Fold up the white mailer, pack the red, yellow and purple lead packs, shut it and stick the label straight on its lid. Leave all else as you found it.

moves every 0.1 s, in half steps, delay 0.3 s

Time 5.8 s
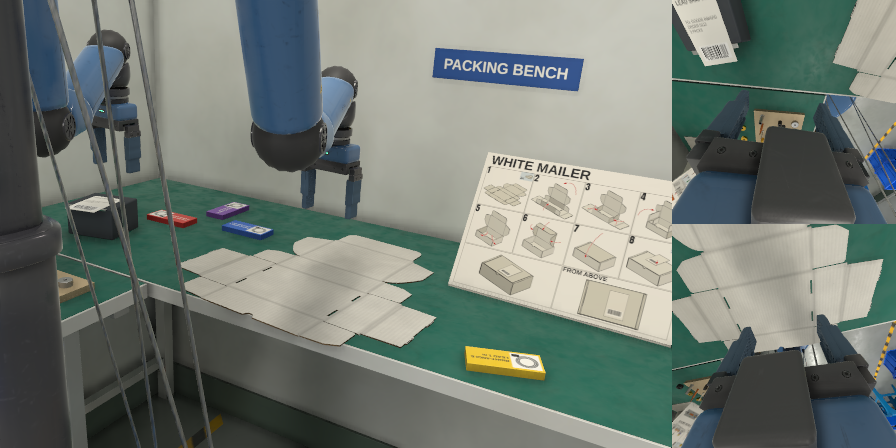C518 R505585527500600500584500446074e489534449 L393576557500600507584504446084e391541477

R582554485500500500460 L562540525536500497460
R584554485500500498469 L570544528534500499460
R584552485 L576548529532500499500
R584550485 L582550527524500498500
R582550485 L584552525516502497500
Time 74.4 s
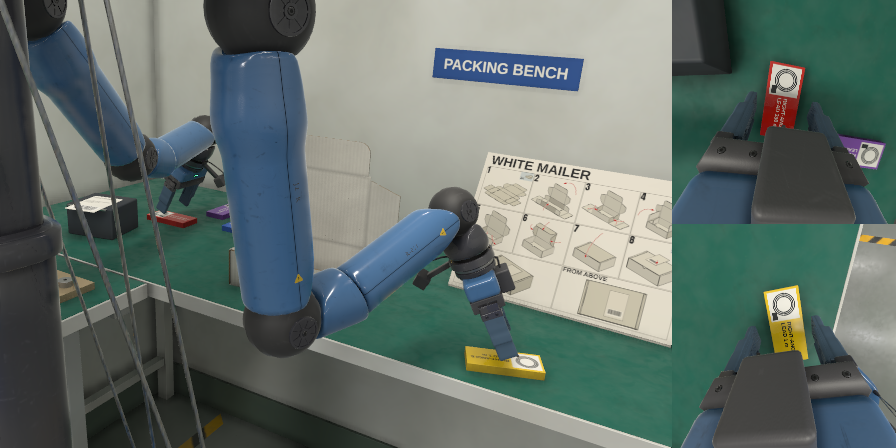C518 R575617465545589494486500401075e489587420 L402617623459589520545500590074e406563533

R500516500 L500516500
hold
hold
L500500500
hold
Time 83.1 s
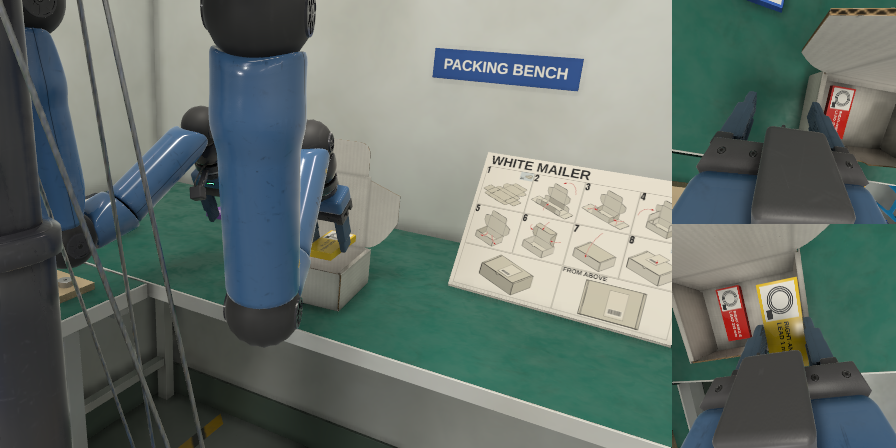C518 R501597523518589542592500461053e483586430 L447601560518591538592498460075e396587480

R499566508 L468516596
R502576498 L477516600502502500500
R502574498 L487514603
R502556498 L493514606504502500500
R502534500 L497512606
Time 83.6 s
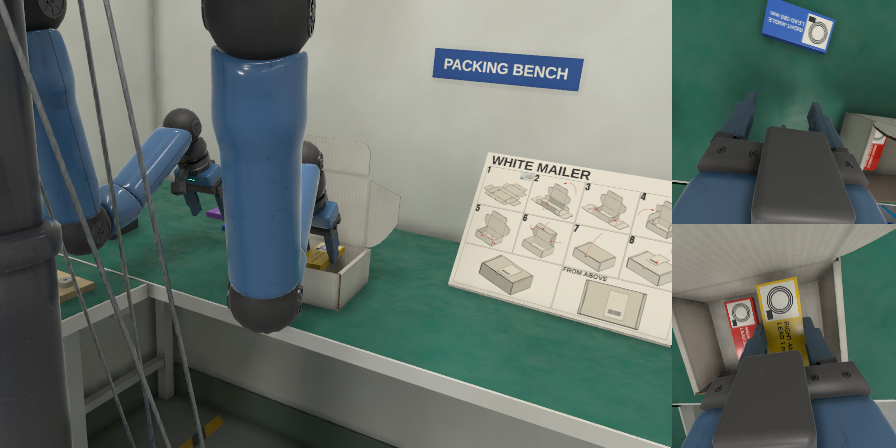C518 R499612531517589542592500461053e483585432 L435606586519591537591498458075e399584495

R500520500 L499510606504500498500
R500510498 L501508606506502499500
R500504498 L503506607506502499500
L503504607506502499500
L503502607506502501500
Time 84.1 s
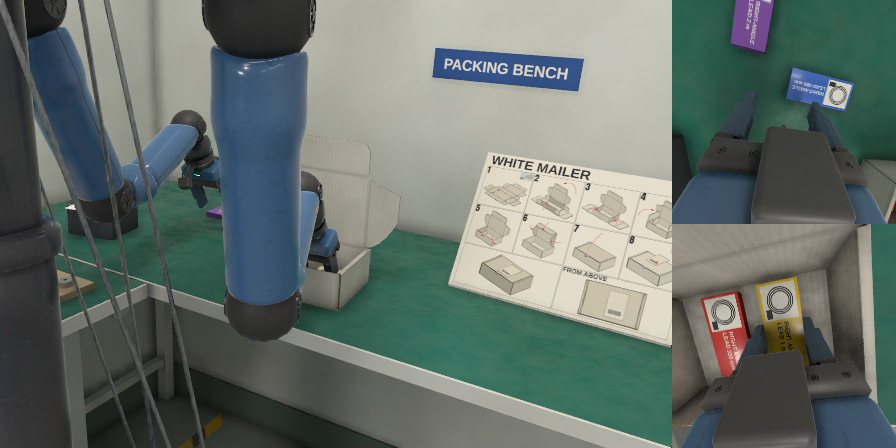C518 R499621531517589542592500461053e483586429 L433610615521590539590498456075e402575517

L503502605506502501500
L503506585506502499500
L501512558506502499500
L504508528
hold
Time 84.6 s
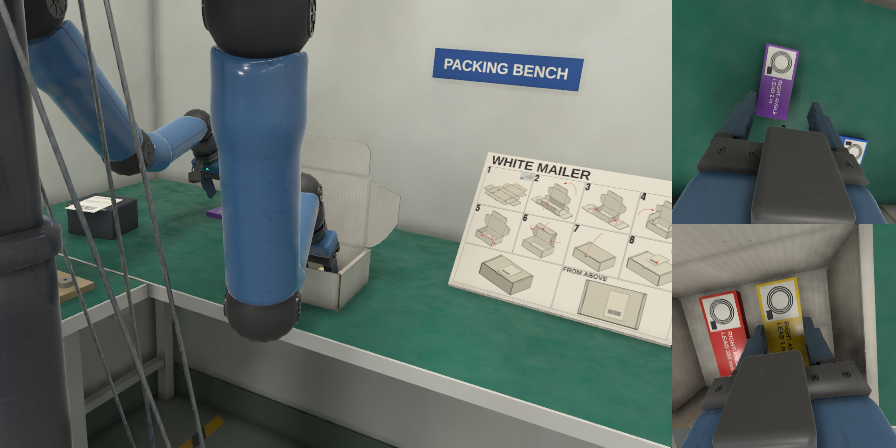C518 R499622531517589542592500461053e483586429 L433612643522588543589499454075e404557540

hold
L502500498
R500500500500500500522 L502504500
L504516502
L506528503
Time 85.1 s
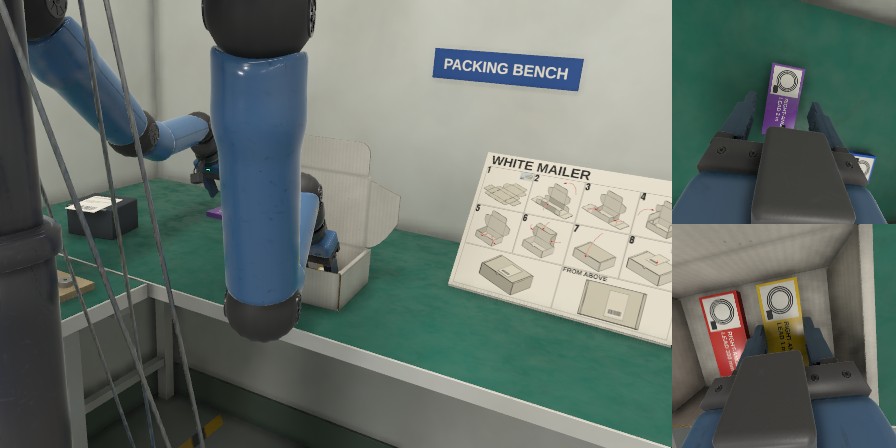C518 R500622531517589542592500461053e483586429 L433613647523587544589500454075e405553543

R500498500 L504532500
R500494500 L502530500
R500484500 L500522498
R500474500 L500514498
R500480498 L500506500
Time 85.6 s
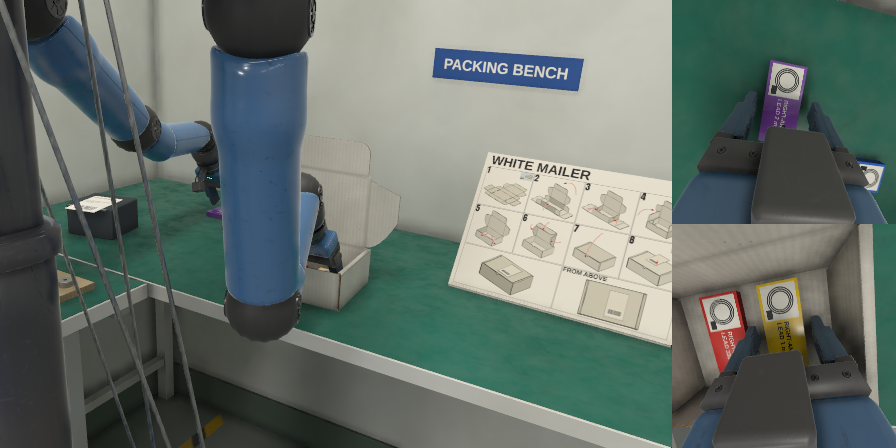C518 R500621531517589542592500461075e483586429 L434620647523587544589500454075e405550545

hold
R500500500
hold
R500494500500500500462 L498500500502500500460
R500466500 L498500500502500500460
R500436500 L500500500500500500460
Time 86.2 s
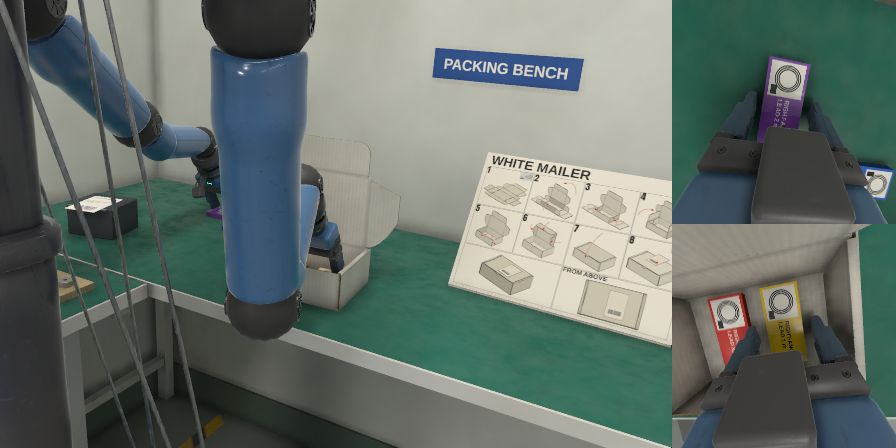C518 R500618531517589542592500461075e483586430 L434622647523587544589500454075e405549546

R498420500 L500498500500500500460
R502424498500498500500 L500498500500500500460
R523448492498490500500 L500496500500500500490
R544476484498482500500 L500490500500500500490
R558490477498474500500 L500476498500500500490
